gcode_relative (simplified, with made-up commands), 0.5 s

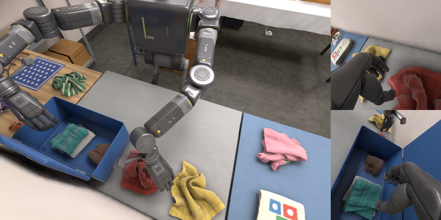R 604 -297 1002, -4 -8 -100, 41 91 -9, 52, tips 15 13 125, 21 80 125, 4 80 125, -12 80 122, -27 83 109. L 691 156 841, -2 -3 -100, -64 -76 4, 45, tips 14 -16 124, 22 -77 125, 4 -76 125, -13 -77 121, -28 -78 109. Base. Camera 785 213 1514, -53 -14 -84, -24 97 0

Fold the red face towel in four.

T1 G91 G1 X0.0 Y0.0 Z0.0 A0.0 B0.0 C0.0 S52.2
T2 G91 G1 X2.3 Y-0.6 Z-2.4 A0.0 B0.0 C0.0 S44.6
